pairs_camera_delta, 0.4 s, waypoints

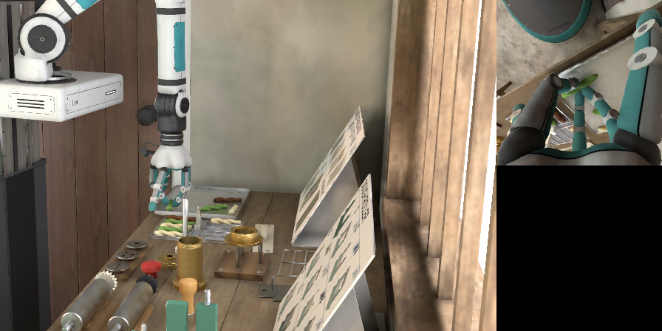R -199 91 2044, -3 98 20, 100 3 -2, 11, tips 0 -13 146, 106 -35 135, 7 11 147, -8 12 146, -106 -34 135. Base. Camera 1423, 2 -97 -24

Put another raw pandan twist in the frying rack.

position x=+0 y=-22 z=-5 rotation rx=-0.2 ry=+0.2 rz=+0.0 grip=-11 thumb thumb_x=+0 thumb_y=+3 thumb_z=-2 index index_x=-5 index_y=+2 index_z=+4 middle middle_x=-2 middle_y=-3 middle_z=-2 ring ring_x=+1 ring_y=-3 ring_z=-2 little little_x=+5 little_y=+2 little_z=+4
